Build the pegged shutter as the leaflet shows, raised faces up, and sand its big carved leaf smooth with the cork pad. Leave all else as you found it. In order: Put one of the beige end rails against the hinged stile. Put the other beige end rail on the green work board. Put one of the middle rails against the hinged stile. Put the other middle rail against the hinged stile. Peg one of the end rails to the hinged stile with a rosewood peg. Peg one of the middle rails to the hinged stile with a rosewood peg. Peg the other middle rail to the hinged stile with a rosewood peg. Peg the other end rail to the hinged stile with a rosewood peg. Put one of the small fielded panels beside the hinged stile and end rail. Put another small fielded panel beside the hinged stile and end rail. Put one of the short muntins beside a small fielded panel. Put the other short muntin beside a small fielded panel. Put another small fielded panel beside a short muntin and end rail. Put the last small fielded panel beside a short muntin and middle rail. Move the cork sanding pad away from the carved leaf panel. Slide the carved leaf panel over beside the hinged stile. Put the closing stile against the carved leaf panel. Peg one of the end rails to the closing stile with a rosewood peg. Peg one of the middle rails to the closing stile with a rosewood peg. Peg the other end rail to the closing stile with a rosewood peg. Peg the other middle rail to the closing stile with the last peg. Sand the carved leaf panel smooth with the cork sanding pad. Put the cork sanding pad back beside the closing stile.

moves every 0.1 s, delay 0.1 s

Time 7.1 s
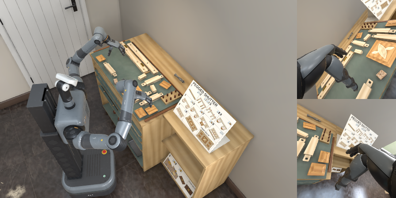C549 R487809508499600500599501511096t517487622i529606624m506607625r482607621e457783418 L436802628500600500401500488096t517513622i529394623m506393625r482393621e349816615

hold
R500498500 L500498500
R500493500e500493500 L500493500e500493500
R500486500e500485500 L500486500e499486500
R499480499e500480500 L499480499e500480500
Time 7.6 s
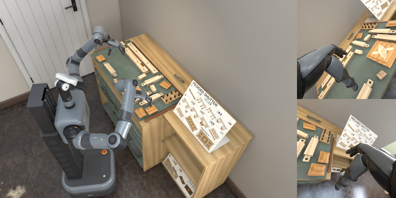C549 R487806508499600500599501511096t517487622i529606624m506607625r482607621e457782418 L436799628500600499401500488096t517513622i529394623m506393625r482393621e349814615

R499475499e500478500 L499475499e502477501
R500473500e500476501 L500473500e502476501
R500475500e500476501 L500475500e501476500
R500477500e500477500 L500477500e500476500
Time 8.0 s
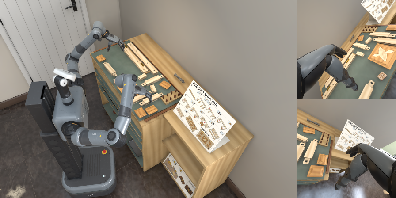C549 R487796508499600500599501512096t517487622i529606624m506607625r482607621e456773418 L436789628500600499401500488096t517513622i529394623m506393625r482393621e350805615

R500478500e500477500 L500478500e499477500
R500478500e500478500 L500478500e500478500
R500478500e500478500 L500478500e500478500
R500478500e500478500 L500478500e500478500
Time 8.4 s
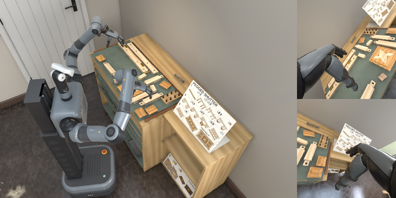C549 R487786508499600500599501511096t517487622i529606624m506607625r482607621e456763418 L436779628500600499401500488096t517513622i529394623m506393625r482393621e350795615

R500478500e500478500 L500478500e500478500
R500478499e500479500 L500479499e500479500
R500482499e500480499 L500482499e499481500
R500488500e500484499 L500487500e497485499
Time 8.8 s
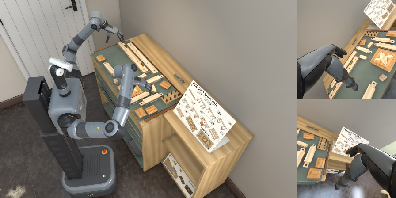C549 R487776508499600500599501512096t517487622i529606624m506607625r482607621e456753418 L436770628500600499401500488096t517513622i529394623m506393625r482393621e350785615

Re500491499
R500499500
hold
hold
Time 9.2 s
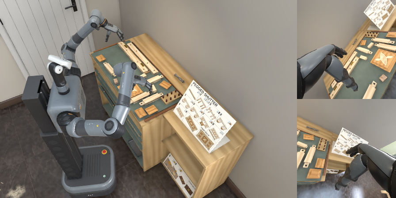C549 R487775508499600500599501511096t517487622i529606624m506607625r482607621e456749418 L436768628500600500401500488096t517513622i529394623m506393625r482393621e349781615

hold
hold
R499500501501500501500
R497502504503500502500
R494504508506500504500
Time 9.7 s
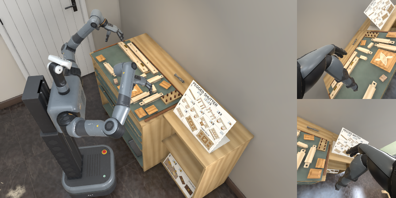C549 R487775508498600501599501511096t517487622i529606624m506607625r482607621e456749418 L436767628500600499401500488096t517513622i529394623m506393625r482393621e349781615

R490506512510500507500e502507498
R487507516514501509500e501508496
R483506519517502512500e501509495
R479505522520503516500e502513495
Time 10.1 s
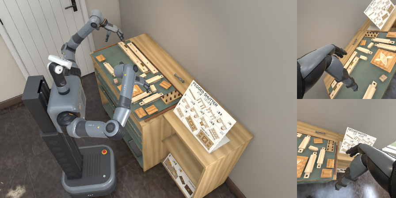C549 R482777515487598518599511511096t517487622i529606623m506607625r482607621e457752417 L436768628500600499401500488096t517513622i529394623m506393625r482393621e349781615

R475502526523504520500e502514494
R472498527525506524500e502517493
R470491527528508529500e502521492
R470484526529510534500e501522490
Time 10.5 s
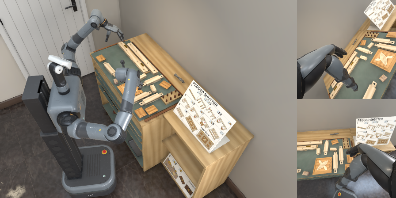C549 R469777527462577550592538512096t517487622i529606623m506607625r482607621e458758415 L436767628500600499401500488096t517513622i529394623m506393625r482393621e349781615

R473475523530512540500e500524489
R480467519530515546500e499525489
R488459514530517552500e498528488
R500454507529518557500e497529488
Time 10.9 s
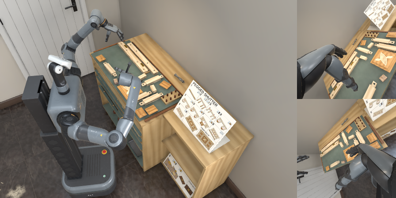C549 R458763537445517582557579522096t517487622i529606623m506607625r482607621e458767411 L436767628500600499401500488096t517513622i529394623m506393625r482393621e349781615

R514453499528518563500e495531488
R530456490527518568500e493531487
R546462481526517574500e491531486
R560474473526516577500
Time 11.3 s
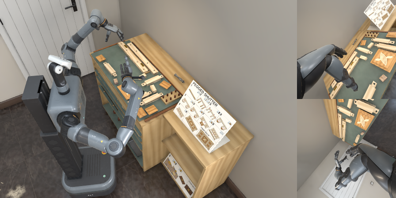C549 R469741536491447585481584551096t517487622i529606623m506607625r482607621e456779406 L436767628500600499401500488096t517513622i529394623m506393625r482393621e349781615

R569489466526515578500
R574503460528514579500
R574517455529513578500
R569528452530512574500
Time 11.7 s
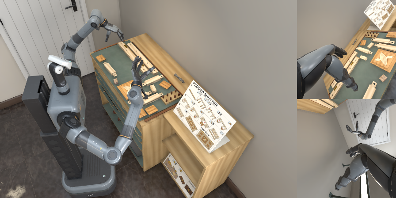C549 R501738520571459557439503579096t517487622i529606623m506607625r482607621e452792401 L436767628500600499401500488096t517513622i529394623m506393625r482393621e349781615

R562537449530513571500e485531495
R550543448529512566500e485532499
R537548449527511562500e485532501
R526550446524511557500e483531501
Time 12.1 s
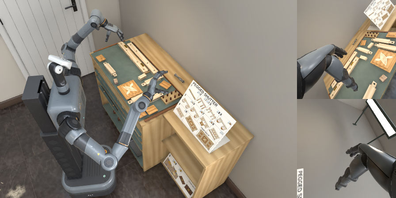C549 R527757498587529540492428569096t517487622i529606623m506607625r482607621e446803398 L436767628500600499401500488096t517513622i529394623m506393625r482393621e349781615

R515554440519511553500e479530498
R503559432513509547500e473529493
R491562424506507538500e466526486
R481561418499505530500e459522480
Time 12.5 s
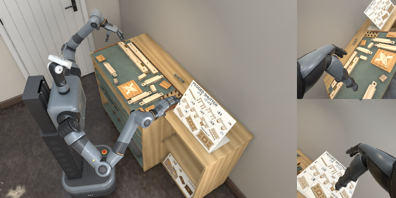C549 R530783472553574542556432547096t517487622i529606623m506607625r482607621e437816397 L436768628500600499401500488096t517513622i529394623m506393625r482393621e349781615

R474556416493503522500e456515477
R468549419489501516500e455509477
R462542425488499513500e456504477
R458535432487497511500e457499479
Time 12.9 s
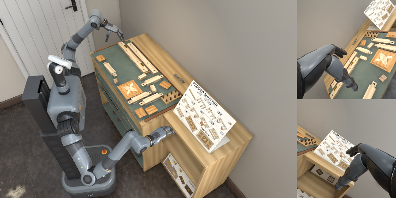C549 R518806437530590533575457550096t517487622i529606623m506607625r482607621e418823388 L436767628500600499401500488096t517513622i529394623m506393625r482393621e349781615

R456528440488496510500
R455521447489494509500
R455516453489493508500
R457511460490493507500e468489486
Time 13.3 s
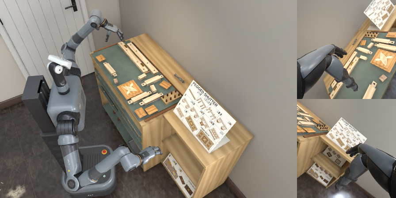C549 R496819409514597518575478562096t517487622i529606623m506607625r482607621e396822378 L436767628500600499401500488096t517513622i529394623m506393625r482393621e349781615

R459508466491492506500e470487487
R462505471492492506500e474487490
R466502475493492505500e478488492
R470500479494493504500e481488493
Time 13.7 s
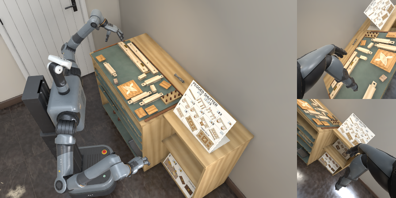C549 R481821397506599509569489571096t517487622i529606623m506607625r482607621e387819375 L436767628500600499401500488096t517513622i529394623m506393625r482393621e349781615

R475499484494494504500e484489494
R479498488495494503500e488490495
R483498490497495503500e491492496
R488499493498497502500e493494498
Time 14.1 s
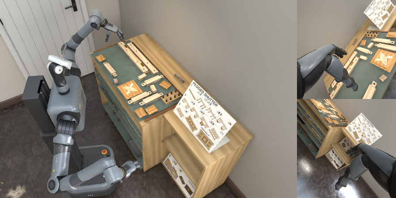C549 R470821390502600502563497578096t517487622i529606623m506607625r482607621e379814373 L436767628500600499401500488096t517513622i529394623m506393625r482393621e349781615

R493499496498498501500
R497499498
hold
hold
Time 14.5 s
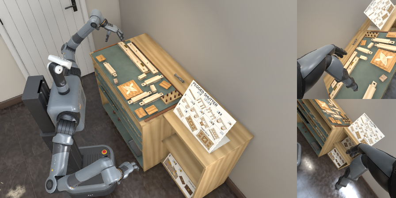C549 R467820388500600500561500579096t517487622i529606623m506607625r482607621e377813372 L436767628500600499401500488096t517513622i529394623m506393625r482393621e349781615

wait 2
Lr501511501
Lr504542495
Lr505563468
Lr504551450
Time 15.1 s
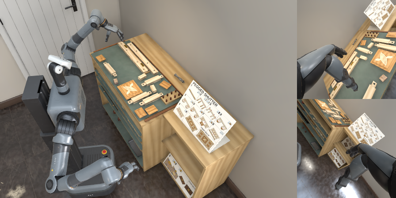C549 R467820388500600500561500579096t517487622i529606623m506607625r482607621e377813372 L436767628500600499401500488096t517513622i529394623m506393625r485423620e349781615

Lr501523457
Lr500504479
Lr500501493
Lm500501500r500499495
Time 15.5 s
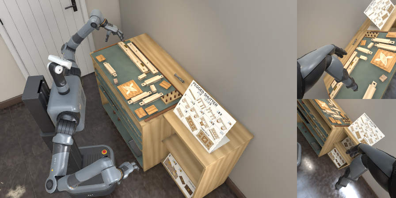C549 R467820388500600500561500579096t517487622i529606623m506607625r482607621e377813372 L436767628500600500401500488096t517513622i529394623m506393625r487461571e349781615

L497509502500498500500t500494502i499506501m500506500
L493524506500496500500t500489502i499511501m500512500r500499498
L490536509500494500500t500488501i499512501m500512500
L488544511500492500500t500488500i499512500m500512500
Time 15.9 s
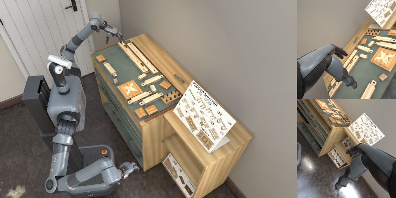C549 R467820388500600500561500579096t517487622i529606623m506607625r482607621e377813372 L434774629500600500401500484086t517505624i528403625m506402625r487460567e346785614

L487547511500491500500t500490500i499512500m500512500
L486547511500491500500t500489500i499510500m500511500
L486546511500492500500t500493500i500502500m500503500r500500499e475522480
L487547511500492500500t501482499i500506500m500507499r500500497
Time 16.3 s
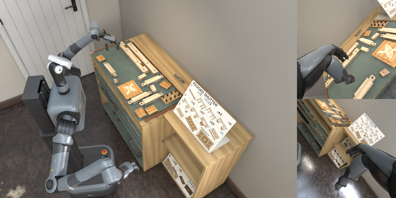C549 R467820388500600500561500579096t517487622i529606623m506607625r482607621e377813372 L428794634500600499404500471059t517491624i527417625m506416625r487460567e337797607

L487547511500492500500t500498500i500502500m500502500r500501500
L487548512501491500500t500493499i500506499m500506499r500501500
L487548512501491500500t499506500i500499500m500499501r500500502
L487546511500492500500
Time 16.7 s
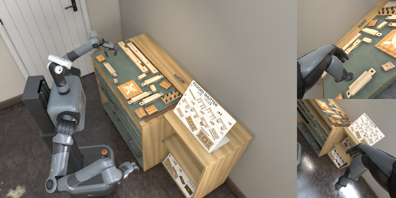C549 R467820388500600500561500579096t517487622i529606623m506607625r482607621e377813372 L422815639500600500409500459046t517483623i526421624m506420624r487460566e328805598

L487546511500492500500
L486548511500491500500e487511479
L488543510501492500500
L491536508501494500500
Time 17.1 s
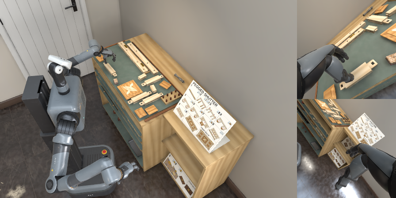C549 R467820388500600500561500579096t517487622i529606623m506607625r482607621e377813372 L417835643500600499415500448053t517488624i527419625m506418625r487460567e322811589

L494524504
L498511501500499500500
hold
hold
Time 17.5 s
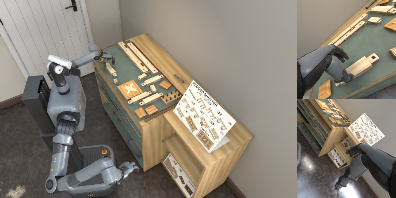C549 R467820388500600500561500579096t517487622i529606623m506607625r482607621e377813372 L415843645500600500417500445053t516488624i527419625m506418625r487460567e321814584

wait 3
L499513501500499500500
L498525501
L499526501
L500520500500500501500
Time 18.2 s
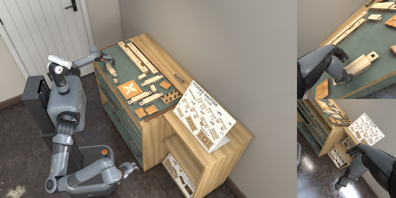C549 R467820388500600500561500579096t517487622i529606623m506607625r482607621e377813372 L414849645500600500417500444053t516488624i527419625m506418625r487460567e321816583

L500515500
L500510500
L500505500
L500502500
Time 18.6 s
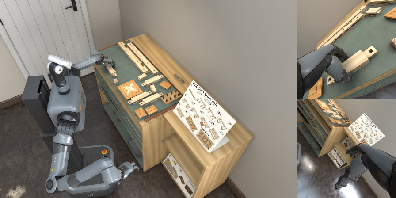C549 R467820388500600500561500579096t517487622i529606623m506607625r482607621e377813372 L414856645499600500417499444053t516488624i527419625m506418625r487460567e321818582

hold
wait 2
Lt500494500i500505500m500506500
hold
Li500505500m500506500
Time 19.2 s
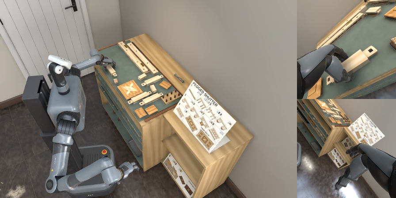C549 R467820388500600500561500579096t517487622i529606623m506607625r482607621e377813372 L414856645499600500417499444051t517487624i527419625m506420625r487460567e321818582

Lt500496500i499505500m500506500
Lt500501500i499506500m500506500
Li499506500m500501499
Lt501495499i500502499m500503498
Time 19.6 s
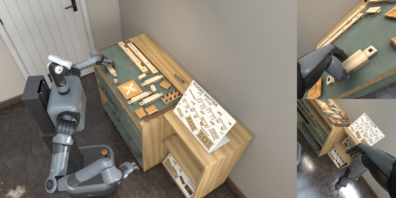C549 R467820388500600500561500579096t517487622i529606623m506607625r482607621e377813372 L414856645499600500417499444040t516483624i526426625m506426625r487460567e321818582

Lt501482497i500505499m500506498r500500497
Lt502473494i499509498m500511497
Lt502473493i499512497m500513496r500500497
Lt503474494i499513497m500514496r500500497
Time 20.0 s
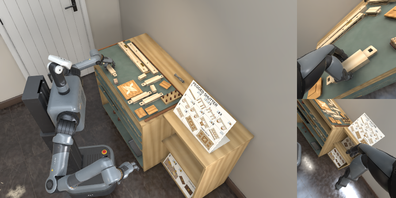C549 R467820388500600500561500579096t517487622i529606623m506607625r482607621e377813372 L414856645499600500417499444037t516481623i526427625m506427624r487460565e321818582

Lr500500497
L500496500r500500497
L500490500t503474493r500500497
L500480500
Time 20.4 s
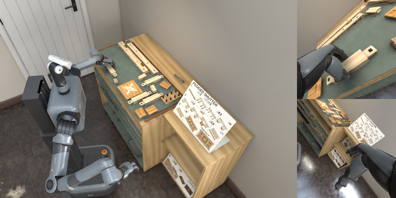C549 R467820388500600500561500579096t517487622i529606623m506607625r482607621e377813372 L414856645499600500417499444037t516481623i526428625m506428625r487460561e321818582

L500470499r500499497
L500465499
L500468500
L500478500m500514495r500499499
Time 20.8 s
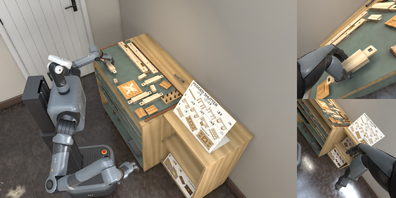C549 R467820388500600500561500579096t517487622i529606623m506607625r482607621e377813372 L414844645499600500417500444037t517481623i526428625m506428625r487459558e321815584

L500490500
hold
hold
hold
B500500502
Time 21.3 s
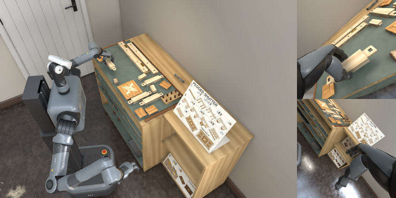C549 R467820388500600500561500579096t517487622i529606623m506607625r482607621e377813372 L414839645499600500417499444036t517481623i526428625m506428625r487458557e321813586

B500500506
B500500513
B500500521
R500500501 L499500500 B500500529
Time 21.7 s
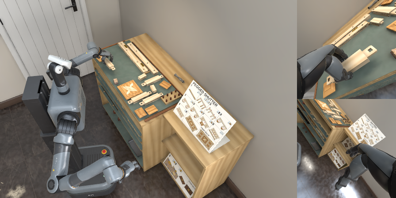C549 R470820391500600500559500581096t517487622i529606623m506607625r482607621e379813372 L411839646499600500419499442036t517481623i526428625m506428625r487458557e319813585

B500500535
L499499500 B500500541
R501500500 B500500546
B500500552
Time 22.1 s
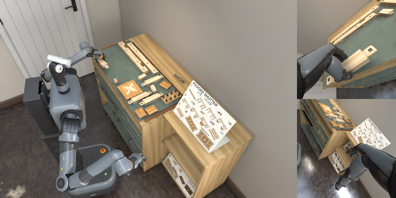C549 R480820403500600500550500587096t517487622i529606623m506607625r482607621e391813375 L393839651499600500425499433036t517481623i526428625m506428625r487458557e310813580

L499500500 B500500557
B500500562
R500500501 B500500567
B500500571
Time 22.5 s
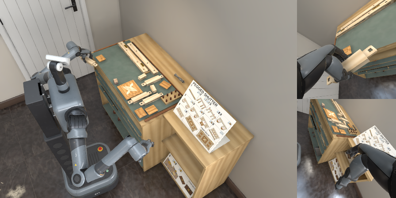C549 R493820425500600500534500594096t517487622i529606623m506607625r482607621e410813381 L364839653499600500438499421036t517481623i526428625m506428625r487458557e295813570

B500500575
B500500579
L499500500 B500500581
B500500583
